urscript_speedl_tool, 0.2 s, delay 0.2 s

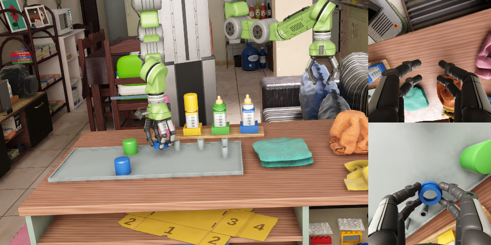R -127 546 1521, 0 100 -1, -64 0 76, 35, tips 19 -24 146, 18 26 146, -18 26 146, -18 -24 146. L 482 404 1683, 0 100 1, 93 0 -36, 34, tips 18 25 146, 18 -25 146, -18 -24 146, -18 24 146. Base. Camera 594, -2 30 95, 100 8 0

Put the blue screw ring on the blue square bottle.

speedl(in_tool([-0.216, -0.107, -0.093, -0.03, 0.01, -1.29]), a=5) # right
rq_move(217) # right
set_thumb([0.002, 0.013, -0.005]) # right
set_index([0.000, -0.018, -0.010]) # right
set_middle([0.000, -0.018, -0.010]) # right
set_ring([0.000, 0.018, -0.010]) # right
speedl(in_tool([0.000, 0.000, 0.000, 0.00, 0.00, 0.00]), a=5) # left
rq_move(186) # left
set_thumb([0.000, 0.000, 0.000]) # left
set_index([0.000, 0.000, 0.000]) # left
set_middle([0.000, 0.000, 0.000]) # left
set_ring([0.000, 0.000, 0.000]) # left
set_base([0.000, 0.000, 0.00])
